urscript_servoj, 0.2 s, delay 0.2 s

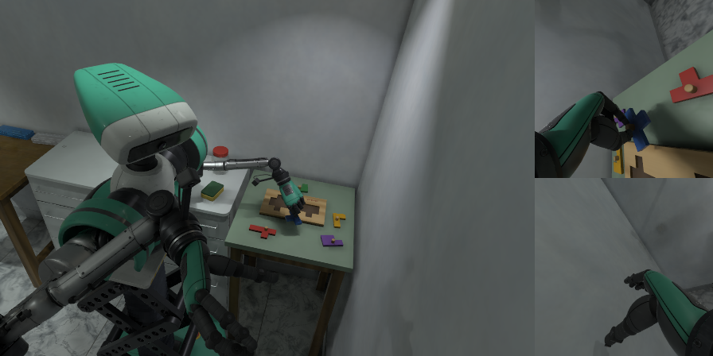R joints 39 103 10 135 -132 96 -33, 405 -413 651, 97 -11 -23, -9 -99 8, 96, tips 15 -12 123, 21 106 124, 4 106 125, -13 107 122, -28 104 102. L joints -12 38 23 103 74 -66 -87, 428 415 88, 42 17 -89, -43 90 -3, 2, tips 15 -33 124, 16 -56 126, 6 -44 68, -9 -40 60, -21 -39 54. Torso joints 300. Base. Camera 432 -704 1097, -9 79 -61, 98 18 8
servoj([0.6743, 1.8005, 0.1688, 2.3538, -2.3068, 1.6764, -0.5679]) # right
rq_move(0) # right
set_thumb([0.015, -0.012, 0.123]) # right
set_index([0.021, 0.106, 0.124]) # right
set_middle([0.004, 0.106, 0.125]) # right
set_ring([-0.013, 0.107, 0.122]) # right
set_little([-0.028, 0.104, 0.102]) # right
servoj([-0.2086, 0.6592, 0.4045, 1.8007, 1.2950, -1.1565, -1.5246]) # left
rq_move(249) # left
set_thumb([0.015, -0.033, 0.124]) # left
set_index([0.016, -0.056, 0.126]) # left
set_middle([0.006, -0.044, 0.068]) # left
set_ring([-0.009, -0.040, 0.060]) # left
set_little([-0.021, -0.039, 0.054]) # left
set_torso([0.300])
set_base([0.000, 0.000, 0.0000])

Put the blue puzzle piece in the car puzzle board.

servoj([0.6721, 1.8026, 0.1712, 2.3531, -2.3053, 1.6758, -0.5669]) # right
servoj([-0.3643, 0.4741, 0.5635, 1.9881, 0.9243, -1.0143, -1.0562]) # left
rq_move(255) # left
set_thumb([0.016, -0.044, 0.121]) # left
set_index([0.018, -0.045, 0.122]) # left
set_middle([0.006, -0.044, 0.065]) # left
set_ring([-0.010, -0.041, 0.057]) # left
set_little([-0.021, -0.041, 0.053]) # left
set_base([0.000, 0.000, -0.0002])
